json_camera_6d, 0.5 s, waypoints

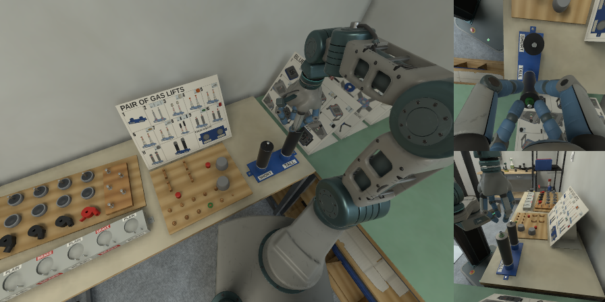R 225 -100 670, 0 54 84, 23 -82 53, 32, tips 0 -26 158, 25 0 158, 0 25 157, -26 0 158. Base. Head 1 57. Camera 788, 0 -55 -84
{"arm": {"position": [0.225, -0.100, 0.670], "rotation": [-0.972, -0.196, 0.126, 0.233, -0.818, 0.526], "gripper": 0.032, "thumb": [0.000, -0.026, 0.158], "index": [0.025, 0.000, 0.158], "middle": [0.000, 0.025, 0.157], "ring": [-0.026, 0.000, 0.158]}, "base": [0.000, 0.000, 0.000], "head": [0.018, 0.993]}

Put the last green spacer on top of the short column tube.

{"arm": {"position": [0.067, 0.028, 0.661], "rotation": [-0.997, -0.065, 0.039, 0.076, -0.837, 0.542], "gripper": 0.032, "thumb": [0.000, -0.026, 0.158], "index": [0.026, 0.000, 0.158], "middle": [0.000, 0.025, 0.157], "ring": [-0.026, 0.000, 0.158]}, "base": [0.000, 0.000, 0.000], "head": [0.016, 0.993]}
